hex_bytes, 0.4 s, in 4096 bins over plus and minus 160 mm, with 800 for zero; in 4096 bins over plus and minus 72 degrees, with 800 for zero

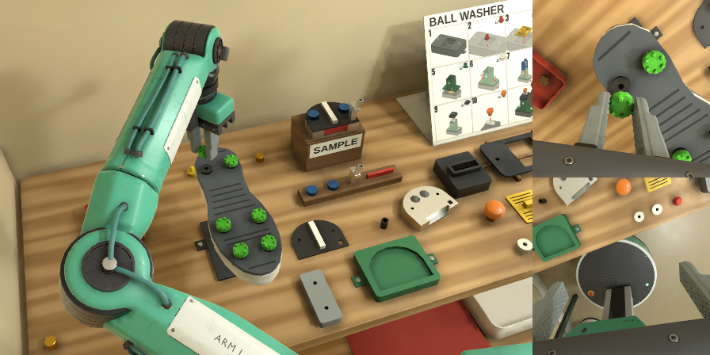R 466 540 686, 0 100 0, 99 0 13, 110. L -109 688 726, 1 100 0, 84 0 -54, 23. Base. Camera 934, 0 72 69, 100 0 0

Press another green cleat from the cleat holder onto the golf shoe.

8008008008008008000008007F993D8038057ECFF8800800800
